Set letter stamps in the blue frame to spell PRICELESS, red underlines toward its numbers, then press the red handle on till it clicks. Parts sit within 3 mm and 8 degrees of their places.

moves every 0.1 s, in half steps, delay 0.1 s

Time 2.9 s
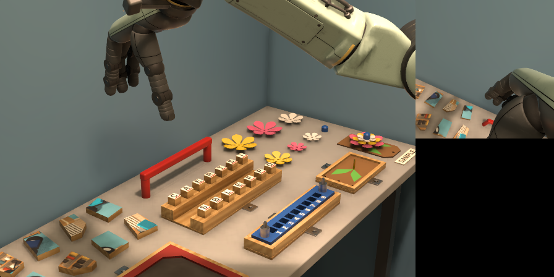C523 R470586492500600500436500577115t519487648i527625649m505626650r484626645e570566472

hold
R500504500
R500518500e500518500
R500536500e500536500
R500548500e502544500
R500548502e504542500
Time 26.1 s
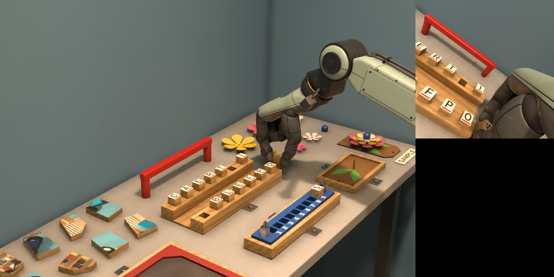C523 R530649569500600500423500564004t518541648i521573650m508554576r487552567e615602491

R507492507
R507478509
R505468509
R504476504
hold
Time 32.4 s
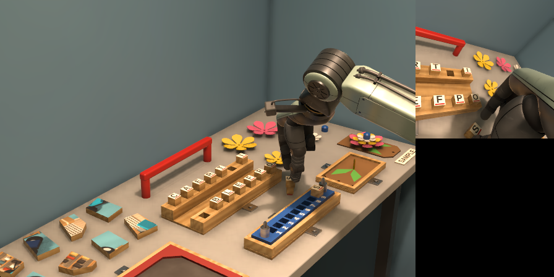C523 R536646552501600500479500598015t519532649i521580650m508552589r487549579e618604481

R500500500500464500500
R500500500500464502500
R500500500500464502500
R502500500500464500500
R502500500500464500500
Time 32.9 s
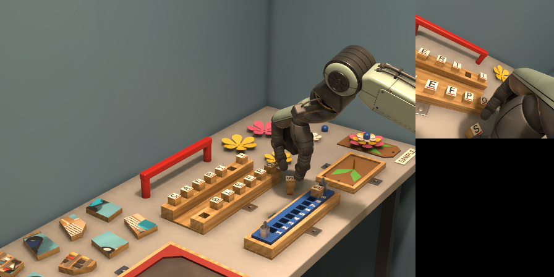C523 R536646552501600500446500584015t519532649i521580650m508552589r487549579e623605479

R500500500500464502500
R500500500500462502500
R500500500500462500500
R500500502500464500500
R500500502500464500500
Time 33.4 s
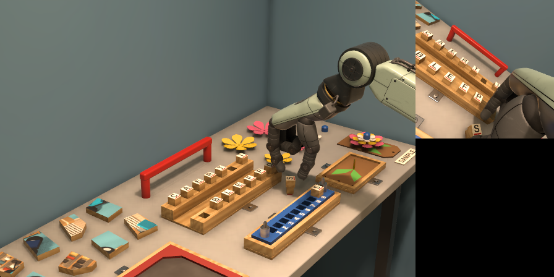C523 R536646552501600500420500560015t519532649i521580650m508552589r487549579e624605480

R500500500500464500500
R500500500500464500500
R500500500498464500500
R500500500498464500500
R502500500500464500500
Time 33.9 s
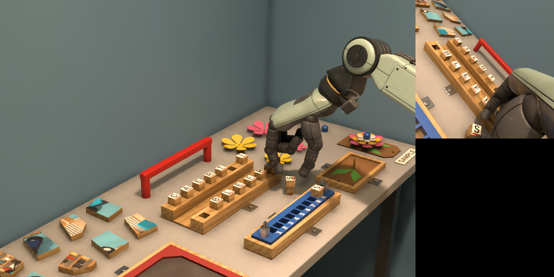C523 R536646552500600500404500529015t519532649i521580650m508552589r487549579e622604484

R500500500500466500500
R500500500498480500500
R500500500498494500500
hold
hold
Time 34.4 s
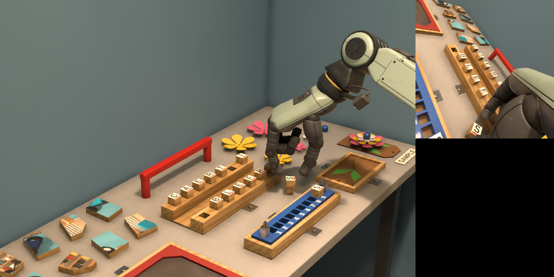C523 R536646552500600500400500509015t519532649i521580650m508552589r487549579e619603489

R500504502t500501500i500499500
R498510502t500505499i500496499m500500499
R498516502t500501500i500499500m500500501
R500520500m500500501
R500520500m500500501
R500514500
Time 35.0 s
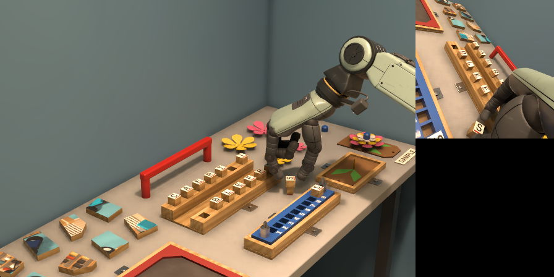C523 R535650552500600500400500509012t519534649i521579650m508552590r487549579e619603489

R500506500
hold
hold
Rt500504500i500497500
Rt500506500i500495500
Ri500495500
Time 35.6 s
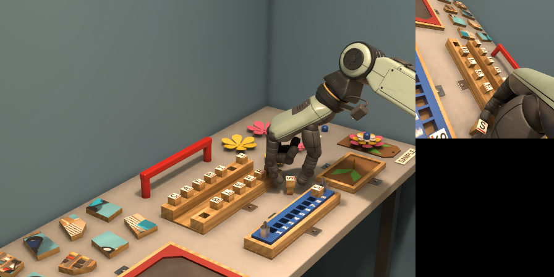C523 R535652552500600500400500509011t519535649i521578650m508552590r487549579e620603488

Rt500505500i500495500
Rt500505500i501495500
Rt500501500i500499500
Rt501504498i501495498m500500499
R500502500t501508497i501492497m500500496r500500497
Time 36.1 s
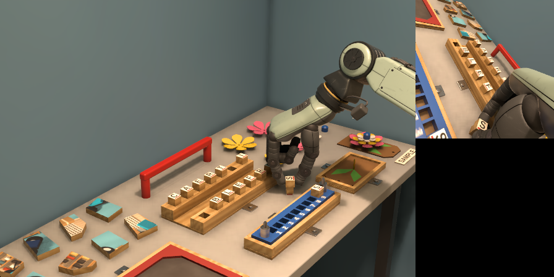C523 R535651552500600500400500509005t519539649i521574651m508552590r487549579e620603488

Rt501510497i501490497
Rm500500496r500500496
Rm500500496r500500497
Rm500500496r500500497
Rt501510497m500500496r500500497
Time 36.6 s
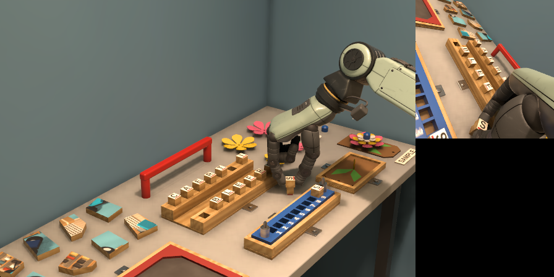C523 R535652552500600500400500509003t519540648i521572650m508553584r487549575e620603488

Rm500500496r500501497
hold
Rm500500496r500501497
R500498500
R500496500m500501497r500501497
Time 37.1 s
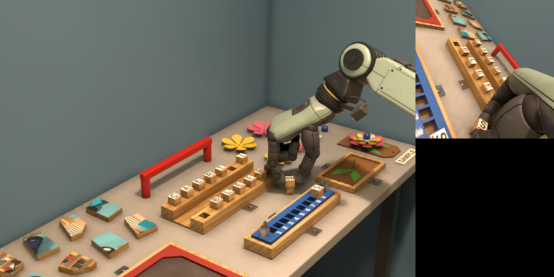C523 R535652552500600500400500509003t520540648i521572650m508553578r487550570e620603488

R500486500
R500474500
R500468500500506500500
R500468498500516500500
R503468492500524502500
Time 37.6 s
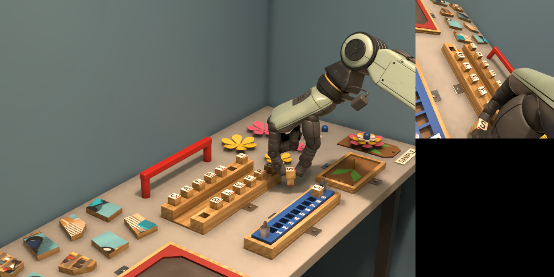C523 R535646553500600500401500513004t520540648i521572650m508554576r487551568e620603488

R508466485500526502500
R512468475500526500500
R515476465500526500500
R518486460500526500500
R520496456500526500500
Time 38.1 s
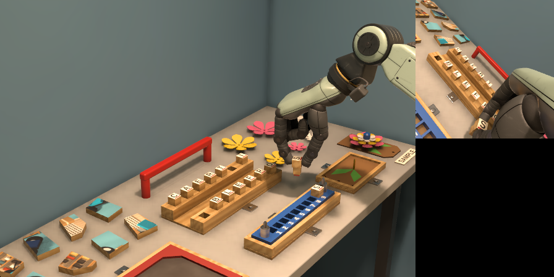C523 R538638546499600500407499537004t520540648i521572650m508554576r487551568e625605481

R520502458502526500500
R520504462502526500500
R515506469500526500500
R510512479500524500500
R505516488500518500500
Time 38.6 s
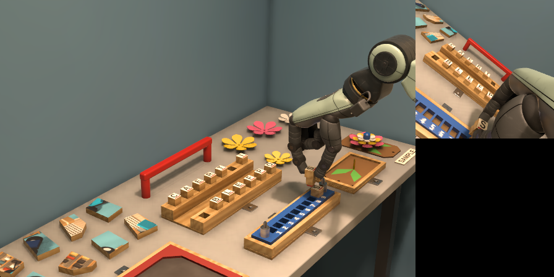C523 R543639536499600501420498560004t520540648i521572650m508554576r487551568e635605470

R501516494
R500516498498502500500
R500514500
hold
R500502500
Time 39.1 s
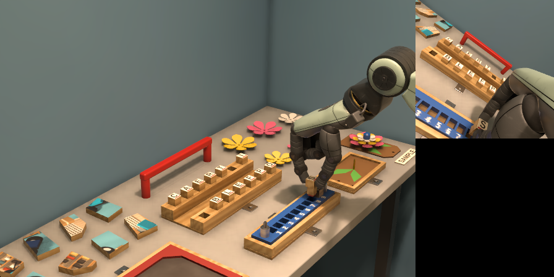C523 R544643535499600501424499564004t520540648i521572650m508554576r487551568e638605469

hold
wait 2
R504502498504500504500
R506504497507500509500
R504508496
R500514498
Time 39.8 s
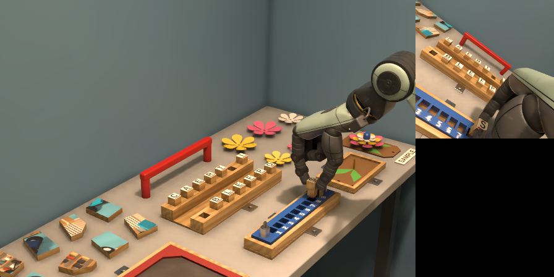C523 R544643535496600503424495564004t520540648i521572650m508554576r487551568e640605467

R498518502
R500520502t501507498i501493498r500501500
R500518500t500502499i500498499r500501500
R500514500t500499500i500501500r500499500
Rr500499500
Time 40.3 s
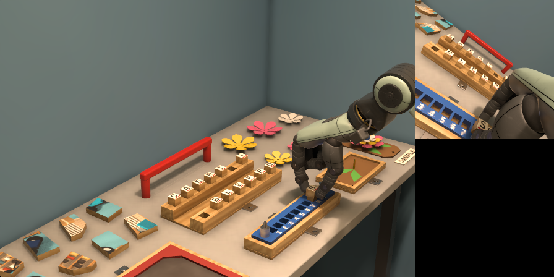C523 R544648535495600504424494564004t519540648i521573650m508554576r487552568e641605466

R500502500t500499500i500501500
R500500500i500501500
Rt500497500i499503500
Rt500496500i499504500
Rm500500502r500499503
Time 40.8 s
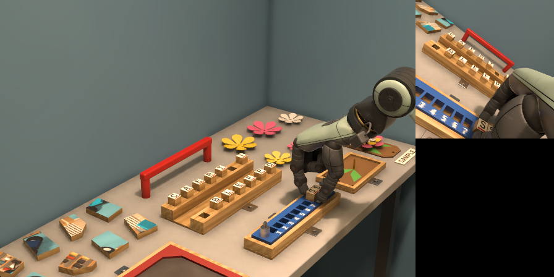C523 R544649535495600504424494564008t519538648i521575650m508554576r487551568e642605466

R500498500m500497505r500499506
R500486500t500499500m500499508r500498507
R498474500t500499500m500500505r500499507
R484468502m500500503r500499506
R467468509498500498500m500500503
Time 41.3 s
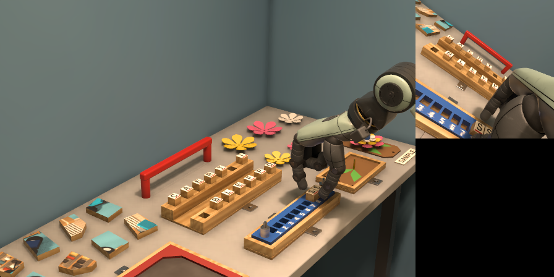C523 R544646534495600504424494564012t519534648i520579650m508552583r487548575e641605466

R445480513496500496500
R424492517m500500503
R414498520498500498500m499500503
R412498519498500498500
R416502518498500498500m500501502
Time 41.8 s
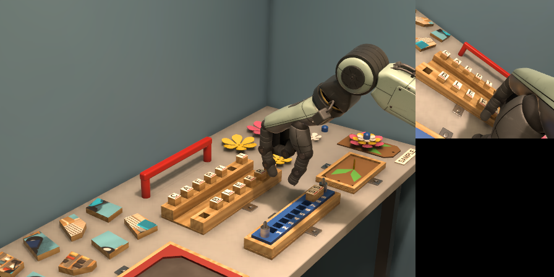C523 R528642538498600502424497564012t519534648i520579650m508552587r487548579e626605477

R426508517498500498500m500501502
R447518511498500498500
R469528507
R488532503
R498528500
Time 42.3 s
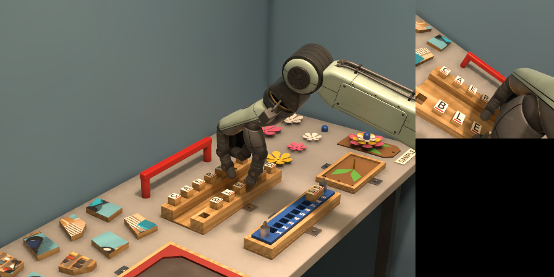C523 R510646542501600500424500565013t519534648i520579650m508552589r487548579e610602485

R502518500
R502506500500500500500
hold
hold
R500500500t500501500i500498500
R500502500t501504500i501495500
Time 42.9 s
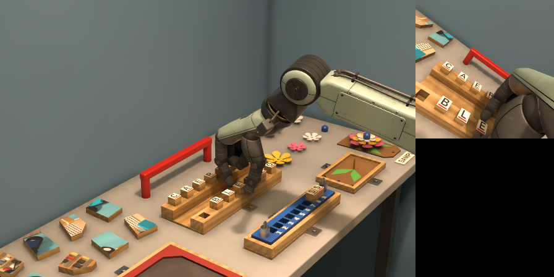C523 R510649542500600500424500564013t519534648i520579650m508552589r487548579e611602485

Ri501495500
Rt500504500i500494500
Rt500503500i500495500
Rt500503500i501494500
R500498500t500501500i500497499
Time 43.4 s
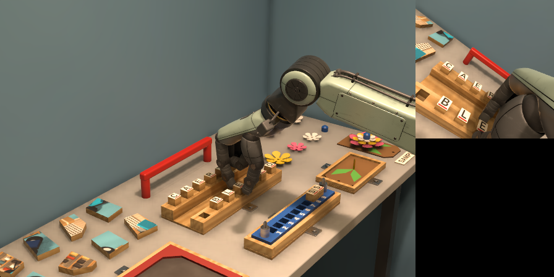C523 R510650542500600500424500564005t520538649i521572651m508553589r487548579e611602485

R500492500t500505499i501494498m500500498r500501498
R500478500t501510497i501491496m500500496r500500496
R502464498
R511454495t501511497i501490497m500500496r500500497
R523454492m500500496r500500497
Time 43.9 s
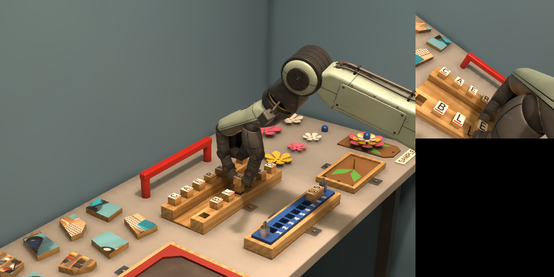C523 R510644542500600500424500565004t520539648i521571650m508553586r487548576e610602485

R548466485m500500496r500500497
R571480475m500500496r500501497
R581494470m500500496r500501497
R583500472
R575504475i502490497m500500497r500501497
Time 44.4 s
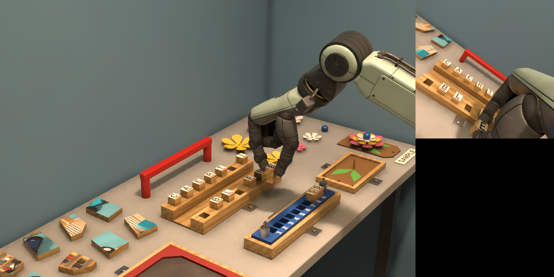C523 R527637536500600501424499564004t519539648i521571650m508553580r487549571e622604479

R562506478m500501497
R546512482
R531516489m500501498r500502499
R517522496
R506524499
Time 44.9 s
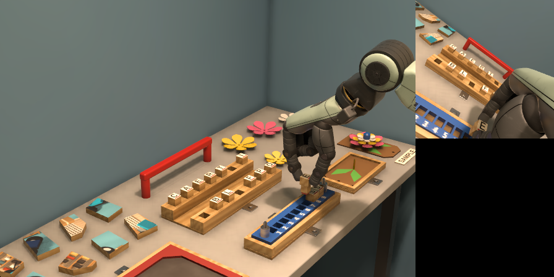C523 R540640531500600500424500564005t519539648i522571650m508554576r487551568e636605470

R500516500
hold
hold
hold
R500502500500504500500
R498504500500508500500
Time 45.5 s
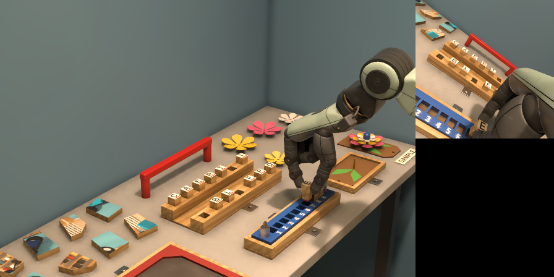C523 R541643531500600500424500564005t519539648i522571650m508554576r487552568e637605470

R498510500t502510497i501490497
R500516500
R502518500
R500518500t502508498i501492498
R500518500t500503499i500497499
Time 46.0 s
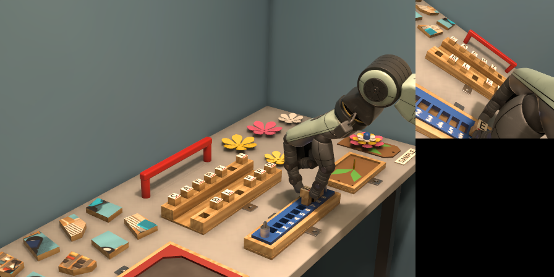C523 R541646531500600500426500567005t520539648i521571650m508554576r487552568e637605469

R500514500t499500500i501500500
R500508500t499499500i500501500
Rt500499500
Rt500499500i499501500
Rt501497500i500503500
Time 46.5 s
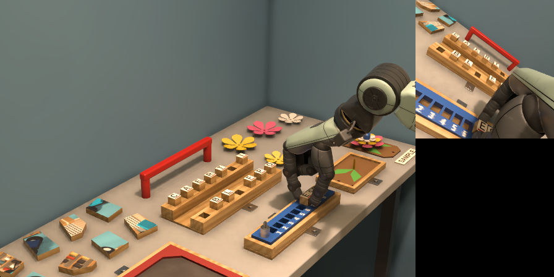C523 R540649531500600500426500567007t519537648i521573651m508554576r487552568e638605469

Rt500495500i499506499m500498503r500498503
Rm500499505r500497507
Rt500498500m500499509r500497508
R502496500t500501500m500501506r500499507
R500482500t500501500m500500503r500499505
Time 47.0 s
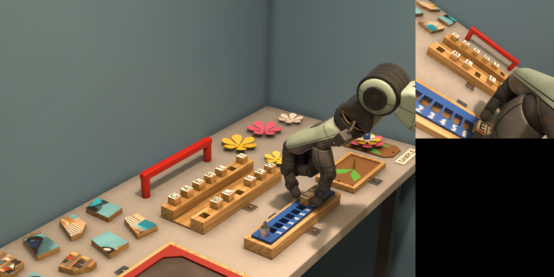C523 R540649531500600500426500567014t519532648i520579650m508553581r487549574e638605469

R494472499m500500503r500500503
R478466502m500500503r500500502
R459470506500498500500
R435482508m500500503
R417494508
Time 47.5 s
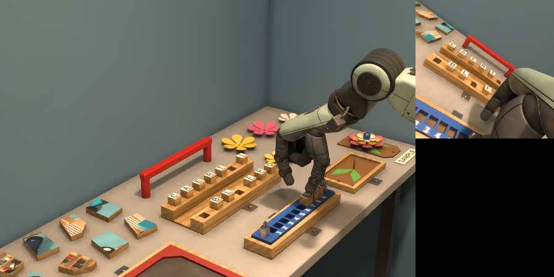C523 R536642532500600500426500567014t520533648i520579650m508553586r487549579e633605472

R406498511500498500500
R406500511m500500501
R415502508500498500500
R429510507500498502500
R451522505500498502500
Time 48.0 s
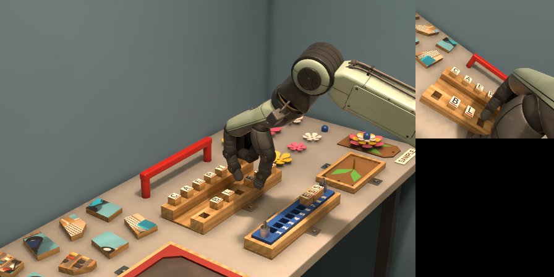C523 R512642534501600500425501566013t519533648i520579650m508553589r487549580e613603482

R474530503500498502500
R490532501
R500526500
hold
hold
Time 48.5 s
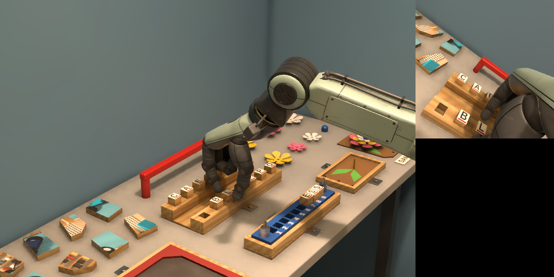C523 R504649535501600500424501565013t519533648i520579650m508553589r487549580e608602484

hold
R500504502
Rt500504500i500497500
R500502502i500496500
Rt500504500
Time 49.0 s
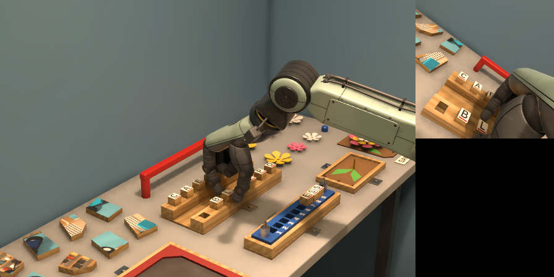C523 R504650535500600500424500565011t520535648i520578650m508553589r487549580e608602484

Rt500503500i501496500
Rt500503500i501496500
R500498500t500503500
R500492500t500499500i500501500
R500478500t500503499i500497499r500500499
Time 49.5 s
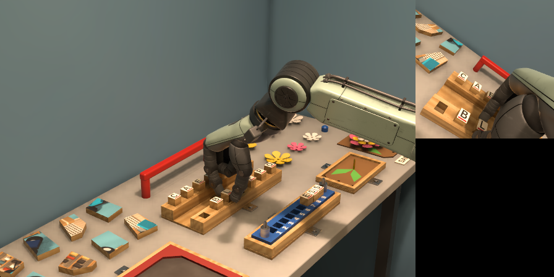C523 R504650535500600500424500565005t520539649i521574650m508553589r487549580e608602484

R502462500t501507498i501493498m500500497r500500497
R512454497t501510497i501491497m500500496r500500496
R527454495
R554466487i501492498m500500496r500500497
R576482481m500500496r500500497
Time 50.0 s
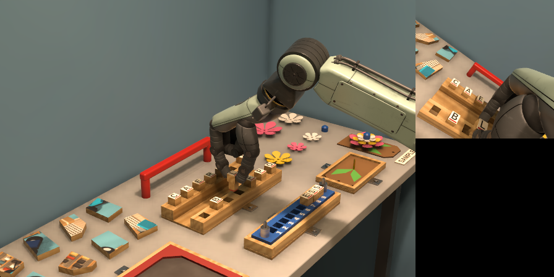C523 R509639534500600500424500565003t520540648i521573649m508553585r487549576e609602483

R587494478i501491498m500500496r500500497
R589500479m500500496r500501497
R582504480m500500496r500501497
R570506483
R552512487t500508498m500500497r500501497
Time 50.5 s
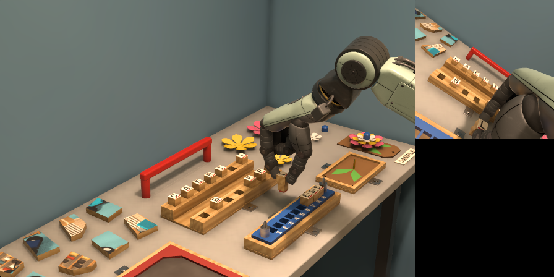C523 R531637529499600500424499565003t520540648i521572650m509553579r487550571e629605475

R533516491
R517522496m500501498r500501498
R506524499
R502516500
hold
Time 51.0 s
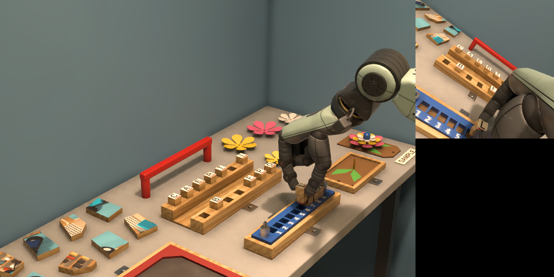C523 R538642527500600500424500565004t519540648i521572650m509554576r487551568e637605470

hold
R500500500
hold
R500504498504500504500
R500506496507500507500
R502510496
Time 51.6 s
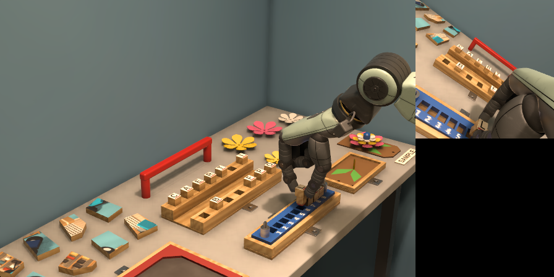C523 R538643527498600502424498565004t519540648i521572650m509554576r487551568e638605470

R500514498502500502500
R500518500500500502500
R500518500t501506499i501494498r500501500
R500518500t500502499i500498499r500501500
R500516500t500499500i500501500r500499500
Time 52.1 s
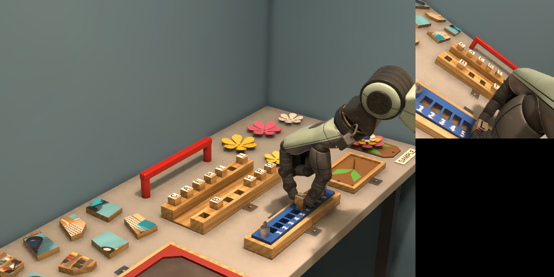C523 R538647527496600503424495564004t519540648i521572650m509554576r487551568e640605468

Rr500499500
R500502500t500499500i500501500
Rt500499500i500501500
Rt500497500i499503500
Rt500497500
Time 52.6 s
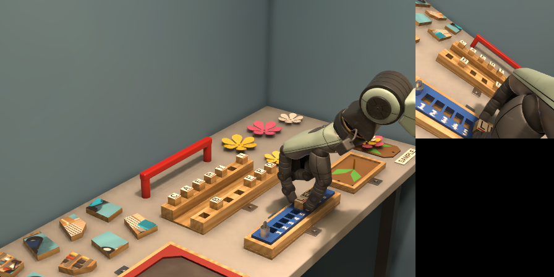C523 R538649527496600503424495565007t519538648i521574650m509554576r487551568e641605468

Ri499503500m500499503r500499503
R500498500t501498500i500502500m500500505r500499506
R500486500m499499509r500499506
R498474502i500501500r500499507
R483466506m499501505r500499506
